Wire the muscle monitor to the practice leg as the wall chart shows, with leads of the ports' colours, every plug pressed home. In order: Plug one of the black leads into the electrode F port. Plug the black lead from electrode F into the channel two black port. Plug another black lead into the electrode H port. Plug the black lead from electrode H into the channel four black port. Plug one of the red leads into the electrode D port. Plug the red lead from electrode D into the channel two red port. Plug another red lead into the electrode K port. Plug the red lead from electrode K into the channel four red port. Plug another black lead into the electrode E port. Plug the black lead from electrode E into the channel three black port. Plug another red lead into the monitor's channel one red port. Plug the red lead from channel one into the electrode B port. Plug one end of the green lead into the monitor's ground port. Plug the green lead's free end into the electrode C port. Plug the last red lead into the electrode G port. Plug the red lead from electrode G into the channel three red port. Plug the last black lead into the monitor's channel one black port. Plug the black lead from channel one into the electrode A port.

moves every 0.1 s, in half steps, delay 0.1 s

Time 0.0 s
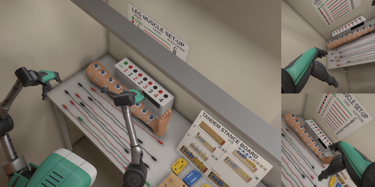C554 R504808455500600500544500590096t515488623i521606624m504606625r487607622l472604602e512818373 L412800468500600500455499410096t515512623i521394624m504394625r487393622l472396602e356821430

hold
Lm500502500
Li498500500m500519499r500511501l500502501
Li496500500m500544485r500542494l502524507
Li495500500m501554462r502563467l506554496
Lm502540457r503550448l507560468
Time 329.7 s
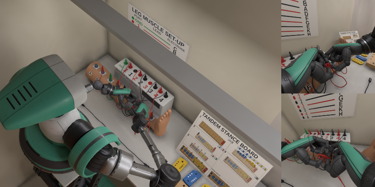C554 R509857483450571550571500571000t518535606i521556608m507545563r490543556l478542551e542800364 L508854483550569448414531459007t517470606i518439608m507456574r490460566l478461559e389840462

R500496502t501507496m500500501r500500501 Li500505500
R500494502t500502498i499498497m500499505r500498503l501498502 L500500498
Rt500496500i498506499m499501507r500499505l501498505 Li500505500
Rt500493502i498510500m499501507r500498505l501498507 L500500498i500505500
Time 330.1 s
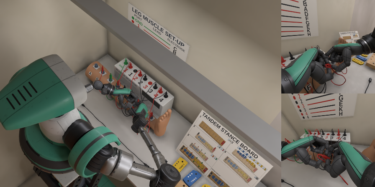C554 R509856483450571550571500571000t518535606i520556608m507544565r490542557l478541551e542800364 L508854483550569448414531459007t517472606i519444608m507456574r490460566l478461559e389840462

R504492496t500492502i498510500m500500506r500499504l500499506 Li500505499
R511482489t500496500i498507500m500499504r500500502 Li500500499
R518476482t500500499i499502499m500499503r500500502 Lt501496499i501503498r500500499
R520474480i500499500r500500502 Lt500492498i501506497m500500497r500500497l501500497
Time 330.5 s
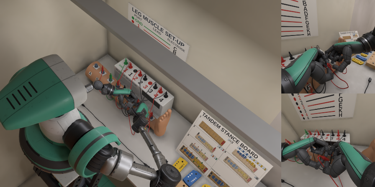C554 R509854482450571550571500571013t517527607i518567608m506544573r490541563l479539559e542799363 L508854482550569448414531459005t517472606i519448608m507456574r490460566l478461559e389840462

R516480483r500500502 Lt501491496i502508495
Rr500500502 Lt501492496i502509494m500500497r500500497
Lt500492495i501511493m500500497r500500497l501499497
Lt500493496m500500497r500500497
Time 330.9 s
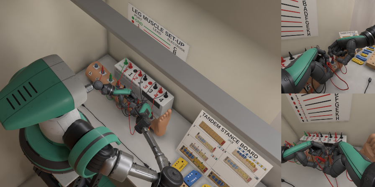C554 R513850479450571550571500571012t517528606i518566608m506544574r490541565l479539559e543795359 L508854482550569448414531459001t518467606i522446609m507456571r490460563l479461557e389840462

Lm500500497r500500497
Li502512493m500500497r500500497l500500498
hold
Lm500500497r500499498l500500498
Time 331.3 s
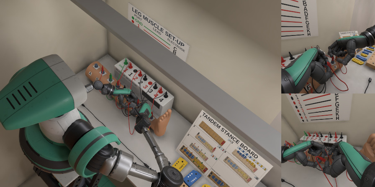C554 R512850479450571550571500571012t517528606i518566608m506544574r490541566l479539559e543795359 L508854482550569448414531459001t518467607i519446609m507456567r490460559l479460554e389840462

Lt501492495i502513492m500500497l500499499
R498504498 L497498508500498502500t501485491i503518487m500499498
R495512493 L494494518501494506500t503480487i505523482r499499499
R485528485 L493488535503488510500l500499499
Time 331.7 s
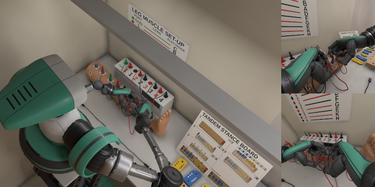C554 R512851479450571550571500571012t517528606i518566608m506544574r490541566l479539559e543795359 L508854483550569448414531459001t518467607i519446609m507456563r491459558l479459552e389840462

R476542476 L493484556504482517500r499499499
R471552471 L501484572506476521500t502479486r500499499
R471554471 L512484580508472523500
R476544478 L526488579508472523500e549492537
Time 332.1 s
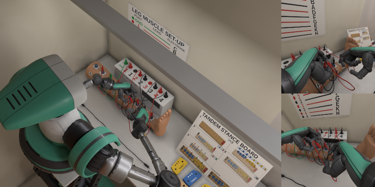C554 R508858475450571550571500571012t517528606i518566608m506544574r490541566l479539559e540800356 L507852493548576456417523450001t518467607i519446610m507455563r490458556l478458551e391840465

R483530484 L535490578508472523500e553486549
R493514491 L543494576508472525500e561482550
L547498575508470525500e563476554
R500500500 L554500570508470523500e567470555
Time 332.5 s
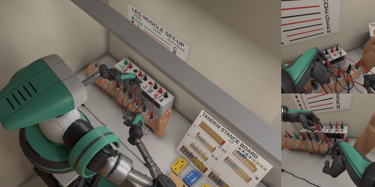C554 R505865471450571550571500571012t517528606i518566608m506544574r490541566l479539559e537804354 L514851510542585469425513435001t518466607i519446610m507455563r490458556l478458551e402837474

R500500500 L556504568508472523500e569460557
L558506564508472523500e571452557
L556510564508472523500e573442557
L549518555506476521500e566444545
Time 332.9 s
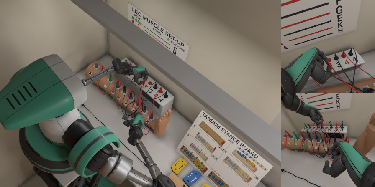C554 R505865471450571550571500571012t517528606i518566608m506544574r490541566l479539559e537804354 L524852524532593480438505422001t518466607i519446610m507455563r490458556l478458551e416829486

L540524542506480517500e555452531
L526524525505488511500e534466519
L513518509504494504500e515482512
L502510502e501492506
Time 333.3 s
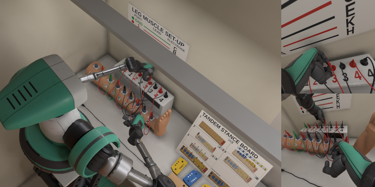C554 R505866471450571550571500571012t517528606i518566608m506544574r490541566l479539559e537804354 L533856534523597488449501414001t518466608i519446610m507455563r490458556l478458551e427819493

hold
hold
hold
R500486500 L498494498498504496500
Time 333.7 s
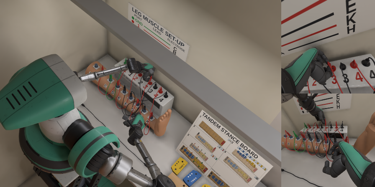C554 R505865471450571550571500571012t517528606i518566608m506544574r490541566l479539559e537804354 L533858534523597489450502413001t518466608i519446610m507455563r490458556l478458551e428818494

R498468500e512480499 L496486496499508492500
R502440502e520464498 L493474491497514488500
R509424507 L487466487496520482500
R526432525 L484462482494526477500
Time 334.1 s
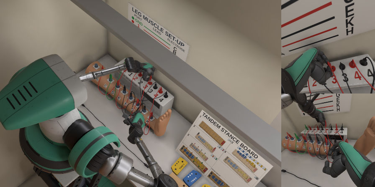C554 R505859471450571550571500571012t517528606i518566608m506544574r490541566l479539559e539801353 L532855533527595487446503416001t518466608i519446610m507455563r490458556l478458551e424820495

R537458538 L482462478492528475500
R537484538 L481464470492528475500
R530502527 L478468462493528473500
R515506513502498500500 L474474453495528473500
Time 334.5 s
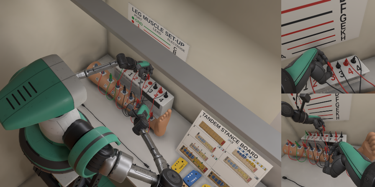C554 R511850477450571550571500571012t517528606i518566608m506544574r490541566l479539559e543795357 L529847528539589477432510427001t518466608i519446610m507455563r490458556l478458551e414822496

L471478447495528473500
L468486439492528475500
R500500498500502500500 L467494430492528475500
L463504422492528475500
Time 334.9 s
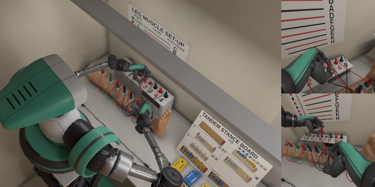C554 R513850479450571550570500571012t517528606i518566608m506544574r490541566l479539559e543796358 L524842517548580465422521441001t518466608i519446610m507455563r490458556l478458551e402825495

L462512416494528475500
L461522410494526479500
L461530408494522481500
L462542412495516485500
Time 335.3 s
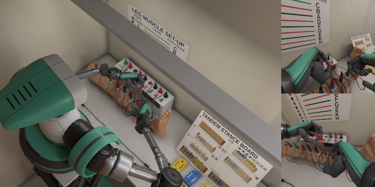C554 R513851479450571550571500571012t517528606i518566608m506544574r490541566l479539559e543796358 L516844500553570453417532455001t518466608i519446610m507455563r490458556l478458551e390828491

L467548424497510490500
L479542446498506496500
L489530469498504498500
L495516487
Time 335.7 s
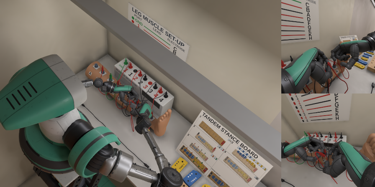C554 R513851479450571550571500571012t517528606i518566608m506544574r490541566l479539559e543796358 L510852485554565447416538461001t518466608i519446610m507455563r490458556l478458551e381831484

hold
L500500500
hold
hold
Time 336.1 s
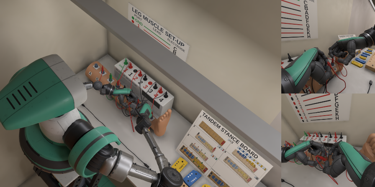C554 R513851479450571550571500571012t517528606i518566608m506544574r490541566l479539559e543796358 L509854483554565446416538461001t518466608i518446610m507455563r490458556l478458551e381831483

R500502502504498500500 L500500500
R500506504510496501500
R499512506518492502500
R497516510524490502500
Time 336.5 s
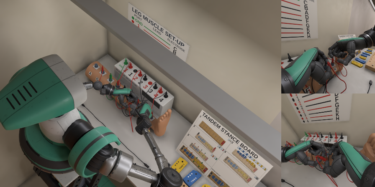C554 R513851479449569552569498572012t517528606i518566608m506544574r490541566l479539559e542797358 L509854483554565446416538461001t518466608i518446610m507455563r490458556l478458551e381831483

R493518509524490502500
R491518511518494502500
R489516513
R487516515504500500500t500501500i500498500
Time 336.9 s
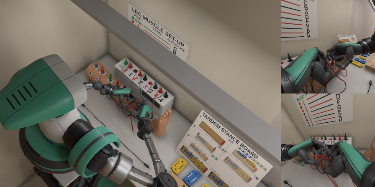C554 R512854482445560558565488575012t517528606i518566608m506544574r490541566l479539559e538805356 L509854483554565446416538461001t518466608i518446610m507455563r490458556l478458551e381831483

R489512513t500504500i500495500
R491510509
Rt500504500i501495500
Ri501495500
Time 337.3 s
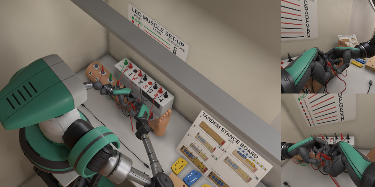C554 R509857484444559559565486575007t517531606i518562608m506544574r490541566l479539559e536809358 L509854483554565446416538461001t518466608i519446610m507455563r490458556l478458551e381831483

Rt500502500i501495500
Rt500497500i500495500
Rt500499499i500499499
Rt500502499i500498498m500500499r500500499
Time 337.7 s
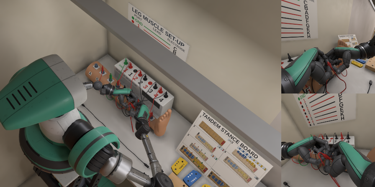C554 R509857484445559559565486575004t517532606i518558609m506544574r490541566l479539559e535809358 L509854483554565446416538461001t518467608i519446610m507455563r490458556l478458551e381831483

Rt501505498i501496497m500500497r500500497l501501498
Rt501506498i501494497
Rm500500497r500500497l501500497
Rt500505498i501494497m500500497r500500497l500500498
Rm500500497l500500498 Lt502481488i505521484m500500499r500499500
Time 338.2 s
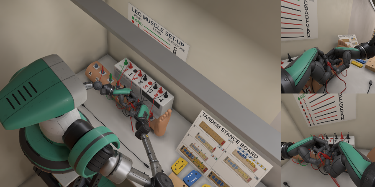C554 R509857484445559559565486575001t518534606i519557607m506544571r490541563l479539557e535809358 L509854483554565446416538461001t518466608i519446610m507455563r490458556l478458551e381831483

Rt500505498m500500497r500500497l500500498 L500498500t501492496i502510495m500500499
Ri501493497m500500497l500501498 Lt500501500i500500501m500500501r500501500
Rm500500497r500501497l500501498 Li500499500m500500501r500501500
L500498500t500502500i499498500
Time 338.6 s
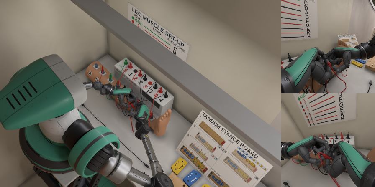C554 R509857484445559559565486575001t518534606i519557607m506544567r490540559l479540554e535809358 L509854483554565446416538461002t518467608i519446611m507455563r490458556l478458551e381831483

Rm500500497r500501498l500501498 L498494500t500502499i499498499
L494488501t500505500i499495499
L490480503t500509500i499489498m500501505r500502503l500501501
Ri501494497m500501499r499501499l500501499 L485474505t499507500i499491498m500502507r500501506l501502505
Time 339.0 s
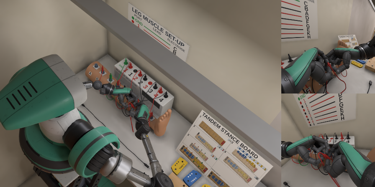C554 R509857484445559559565486575001t518534606i519556608m506544564r490542557l478541552e535809358 L509853483554565446416538461007t518471607i518442610m507455564r490458556l478458551e380831484

L485476505t500501499m500501507r500501505l500501504
L488482503t500496499m499500505l500501503
L494490501t500494499i500501500m499500504r500500502l500500502
Lt500495499i500501500r500500502
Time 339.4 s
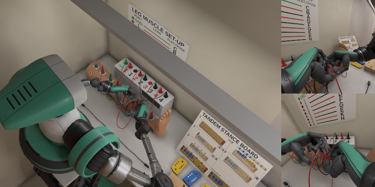C554 R509857484445559559565486575001t517534606i519556608m506545563r490542556l478542551e535809358 L506849484554565446416538461015t517475607i517434608m506457572r490460562l478460555e377829485

Lt500498500r500500502l500500502
Lr500500502
Lt500501500r500500502l500500502
hold
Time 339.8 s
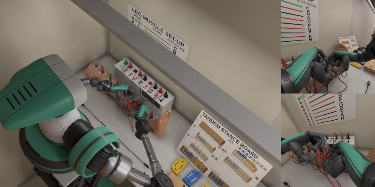C554 R509857484445559559565486575001t517534606i519556608m506545563r490542556l478542551e535809358 L506848484554565446416538461011t517471607i517434608m506457574r490460564l478460558e377829485

R500500500496502498500 L498502504
R500498500494504495500 L497504508l501501501
R500496500489506491500e515480512 L495508512
R500496498483510484500 L495508512
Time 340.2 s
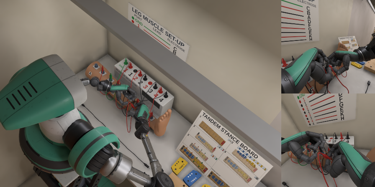C554 R509857484446561558566487574001t517534606i519556608m506545563r490542556l478542551e536809358 L506849485554565446416538461011t517472607i517434608m506457574r490460566l478461559e377829485

R500496498478514480500 L495506508
R498498498474516477500
R498496500476516478500
R498498500478514480500e508494537 L500500500
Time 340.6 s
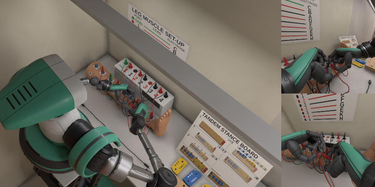C554 R510857484460575553571489570001t517534606i519556608m506545563r490542556l478542551e539805362 L505850486554565446416538461011t517472607i517434608m506457574r490460566l479461560e377829485

R500498498481510484500
R500498500487506489500
R500500500493504493500
hold
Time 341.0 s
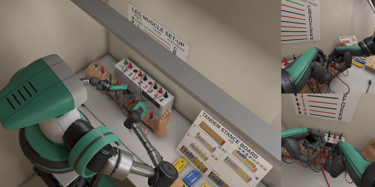C554 R510857483473585545575489566001t517534606i519556608m506545563r490542556l478542551e540804368 L505850487554565446416538461011t517472607i517434608m506457574r490460566l479461560e377829485

hold
hold
R500498500
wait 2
L500500500496494504500
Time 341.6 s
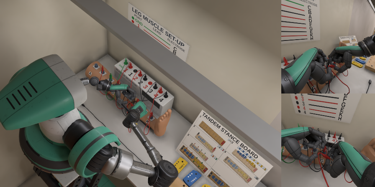C554 R510857483474586544575489565001t517534606i519556608m506545563r490542556l478542551e540804369 L505850487554565446416538461011t517472607i517434608m506457574r490460566l479461560e377829485

L500500500489488509500
L500502498483482512500
L500504498481478514500
L500504498478476516500
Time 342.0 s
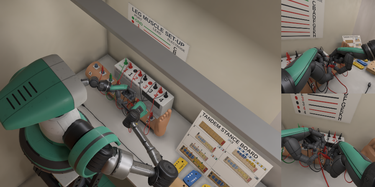C554 R510857483474586544575489565001t517534606i519556608m506545563r490542556l478542551e540804369 L505850486555563445418529451011t517472607i517434608m506457574r490460566l479461560e376829484

L500502500478476516500
L500502500478476516500
L500504500480476516500
L504508496485480513500
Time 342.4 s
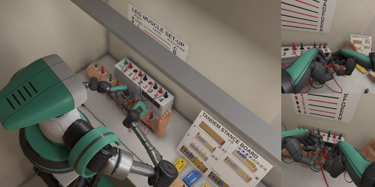C554 R510857483474586544575489565001t517534606i519556608m506545563r490542556l478542551e540804369 L505851486557561445425511434011t517472607i517434608m506457574r490460566l479461560e377833477

L509512491489488509500
L513512489500498500500
L513510489509508493500
L509508491515516485500
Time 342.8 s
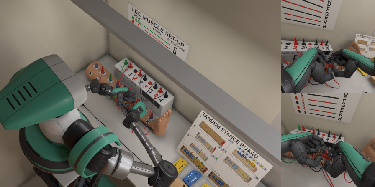C554 R510857483474586544575489565001t517534606i519556608m506545563r490542556l478542551e540804369 L507853485558561446429505429011t517472607i517434608m506457574r490460566l479461560e380836471

L507506495520522482500
L504502496522522480500
L504502498522522480500
L504504496520522480500
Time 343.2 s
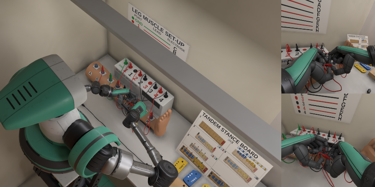C554 R510857483474586544575489565001t517534606i519556608m506545563r490542556l478542551e540804369 L508854483558561446422524442011t517472607i517434608m506457574r490460566l479461560e379833479

L504504496520522482500
L504506496515518485500
Rt501506497i501493497 L504506496511512489500
L504504496507506493500
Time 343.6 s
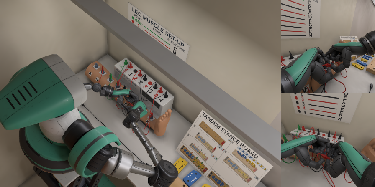C554 R510857483474586544575489565001t517534606i519556608m506545563r490542556l478542551e540804369 L509855483558561446419539457011t517472607i517434608m506457574r490460566l479461560e379828488

Le504500502
hold
Lt500497500i500503500
Lt500495500i500505500
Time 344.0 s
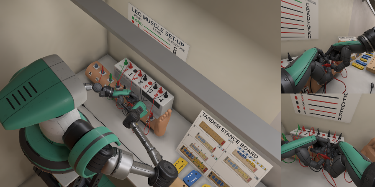C554 R510857483474586544575489565001t517534606i518556609m506545563r490542556l478542551e540804369 L510856483558561447419542459011t517472607i517435608m506457574r490460566l479461560e379828488

hold
Lt501498500i501505500
L500500498t501502500i501505500
Li501505500
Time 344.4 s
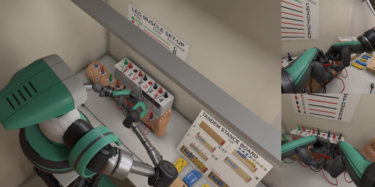C554 R510857483474586544575489565001t518535606i518556609m506545563r490542556l478542551e540804369 L510856483558561446419542459006t517469607i518439608m506457574r490460566l479461560e379828488

Li500505500
Li500505500
Li500505500
Li501506500
Li501506499
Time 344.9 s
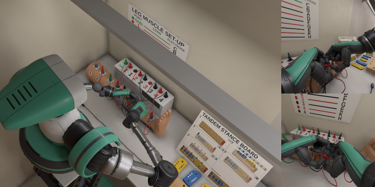C554 R510857483474586544575489565001t518535606i518556609m506545563r490542556l478542551e540805369 L510855483558561446419542459006t517471607i518444609m506457574r490460566l479461560e379828489

Li501506499
Lt500498499i500502498
Lt501494498i501505497m500499499r500500499l500499499
Lt501491496i502508495m501500497r500500497l500500497
